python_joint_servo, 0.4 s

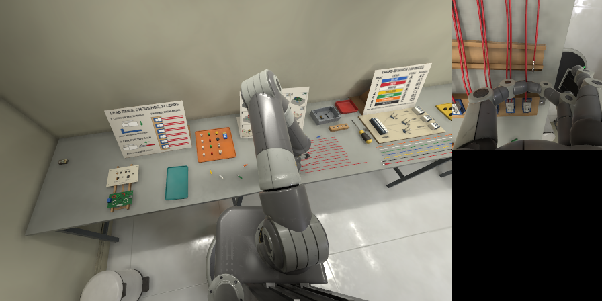R joints -12 69 -38 113 69 39 77, 453 -180 29, -8 -3 -100, -98 -19 8, 0, tips 0 -10 159, 30 95 176, 0 8 162, -30 95 176. Torso joints 912. Base. Camera 9 157 986, 53 0 -85, 1 -100 0
arm.servo_j([-0.214, 1.209, -0.660, 1.975, 1.196, 0.680, 1.338])
arm.gripper.move(0.000)
arm.move_thumb(0.000, -0.010, 0.159)
arm.move_index(0.030, 0.095, 0.176)
arm.move_middle(0.000, 0.008, 0.162)
arm.move_ring(-0.030, 0.095, 0.176)
torso.move(0.912)
base.move(0.000, 0.000, 0.000)

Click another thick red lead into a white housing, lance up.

arm.servo_j([-0.216, 1.209, -0.660, 1.975, 1.195, 0.680, 1.341])
arm.gripper.move(0.005)
arm.move_thumb(0.000, -0.015, 0.158)
arm.move_index(0.030, 0.121, 0.159)
arm.move_middle(0.000, 0.014, 0.160)
arm.move_ring(-0.030, 0.123, 0.158)
